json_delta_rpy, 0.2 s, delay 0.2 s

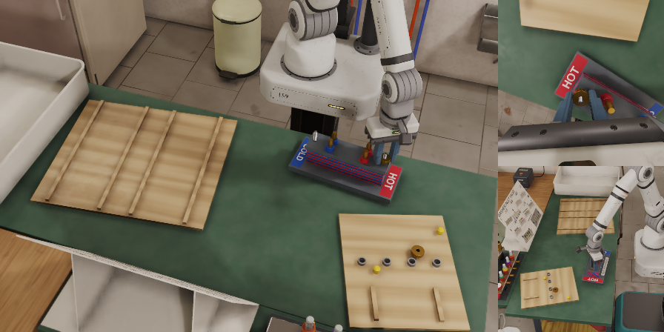R 398 277 96, 1 0 -100, 49 -87 0, 27. Base. Camera 1456 284 1156, -64 -22 -74, -32 95 0

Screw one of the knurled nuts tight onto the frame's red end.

{"arm": {"position": {"x": 0.1, "y": 0.1, "z": 0.0}, "rotation": {"roll": -0.4, "pitch": 0.3, "yaw": -24.3}, "grip": 0.12}}
